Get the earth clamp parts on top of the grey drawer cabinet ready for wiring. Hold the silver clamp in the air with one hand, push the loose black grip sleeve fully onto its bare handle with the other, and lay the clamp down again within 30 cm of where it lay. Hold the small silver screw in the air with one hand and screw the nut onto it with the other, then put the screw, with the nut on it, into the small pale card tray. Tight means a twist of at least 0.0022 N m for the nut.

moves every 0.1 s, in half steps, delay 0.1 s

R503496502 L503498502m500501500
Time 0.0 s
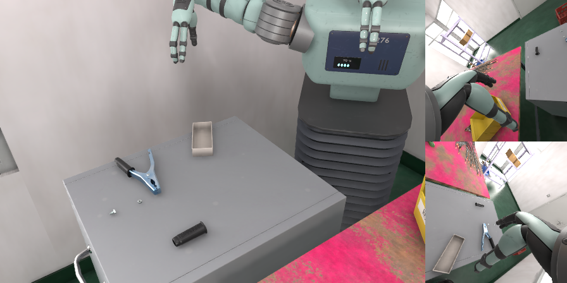C534 R481577458500600500471500404081t513490603i518589604m503590605e479560549 L567562424500600500529500596081t513510603i518411604m503410605e648516429

R503500495499498502500t500506501i500494501m500494500 L502500497498504499500t500494501i500506501m500506500
R504504486499496502500t500511501i500489501m500488500 L497504489499510497500t500489501i500511501m500512500
R505510475500492504500t500511501i500487501m500488500 L493508480500518493500t500488501i500512501m500512500
R506516462499488509500t500512500i500489500m500488500 L489514471499524490500t500488500i500511500m500512500
R506520450497486510500t500511500i500489500m500488500 L487518467500530488500t500489500i500511500m500512500
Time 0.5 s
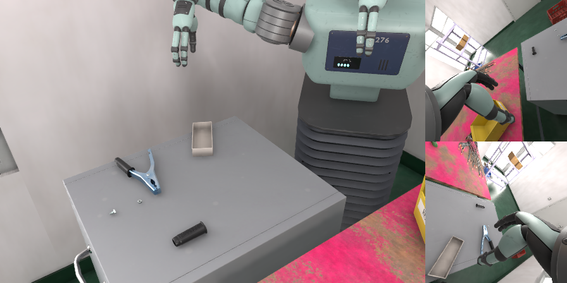C534 R481579453497600500476499403064t513501605i518577606m503578605e478559546 L566564421504600499538499592064t513499605i518423606m503422605e647518426

R508526442497482510500t500511500i500491500m500489500 L486518464498532487500t500488500i500510500m500512500
R508528438498480511500t500512499i500493499m500496499 L486520464498534487500t500495500i500502500m500502500
R508528438497480512500t500501500i500499500m500498500 L486520464498534487500t501480497i500511499m500506499
R507528435496480511500t500503500i500496500m500498500 L487520463497534489500t500498500i500504500m500503500
R507528435496480511500t501516497i500487498m500492499 L486520464497534489500t500491499i500508499m500506499
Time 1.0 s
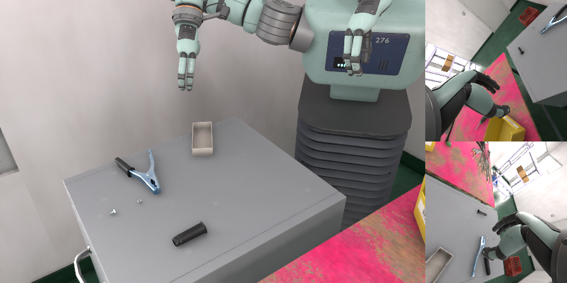C534 R482587436488599497494496400041t513513604i518566605m503567605e472557533 L562570410516599495565493576033t513481604i518437605m504434605e644529416

R507528435496480511500t500501500i500499500m500499500 L486520464498534487500t499505501i500498500m500501500
R506528437496480511500t500496500i500504500 L486520464498532487500i500498500
R506528437497480512500 L486520464498532487500
R506528437497480512500 L486518464498534487500
R507528435496482511500 L487520463498534487500
